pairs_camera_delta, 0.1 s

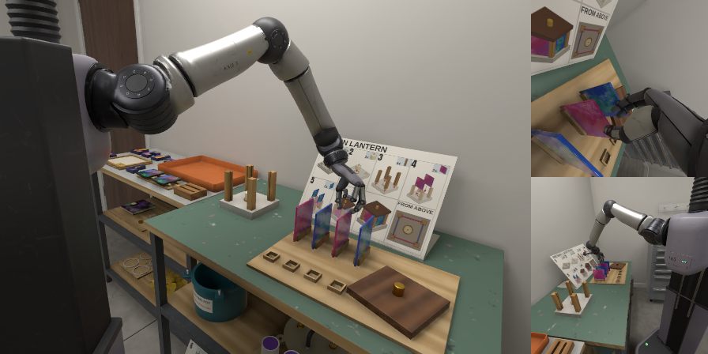R 214 80 767, -19 98 10, 79 22 -57, 23, tips 12 22 105, 20 57 106, 5 58 105, -9 34 56. Base. Camera 438, 4 -95 -31

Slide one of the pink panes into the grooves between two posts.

position x=-2 y=+13 z=+5 grip=+1 thumb thumb_x=+0 thumb_y=+0 thumb_z=+0 index index_x=+0 index_y=+0 index_z=+0 middle middle_x=+0 middle_y=+0 middle_z=+0 ring ring_x=+0 ring_y=+0 ring_z=+0 | base forward=+0 left=+0 turn_left=+0.0
